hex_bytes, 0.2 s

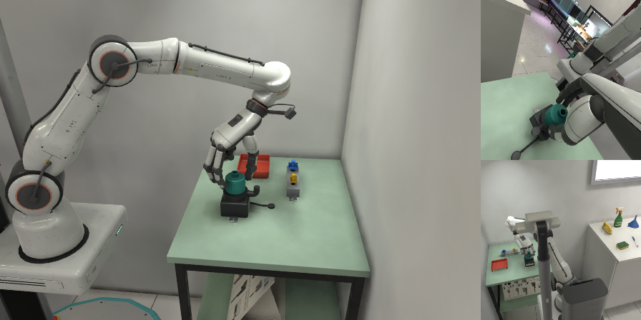R -21 532 896, 1 100 -1, -91 0 -41, 60, tips 21 26 177, 34 107 178, 9 107 178, -14 57 94, -31 56 84. Camera 1465, 0 47 88, 100 1 0

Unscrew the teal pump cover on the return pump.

8037F480280B7F08118FD800800800800800800800800800800800800800800800
